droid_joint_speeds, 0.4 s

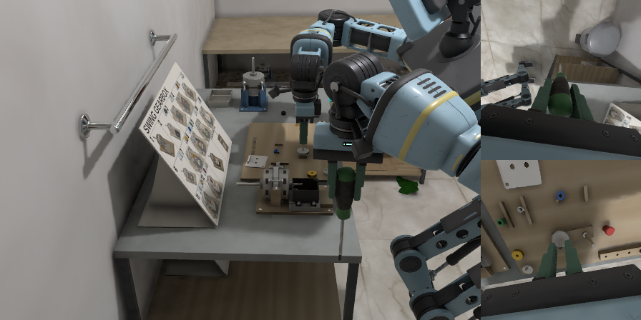R joints 132 42 -97 117 -86 86 78, 458 -165 68, 0 0 -100, -6 -100 0, 15. L joints 157 66 -97 111 111 -107 126, 441 349 236, -1 0 -100, 98 -19 -1, 32. Torso joints 290. Base. Camera 596 1053 721, 3 -86 -51, -100 -2 -3

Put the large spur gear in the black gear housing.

[-0.05, 0.00, -0.03, 0.00, -0.06, -0.04, 0.00, 0.86, 0.00, 0.00, 0.00, 0.00, 0.00, 0.00, 0.00, 1.00, 0.000, 0.000, 0.000, 0.000]
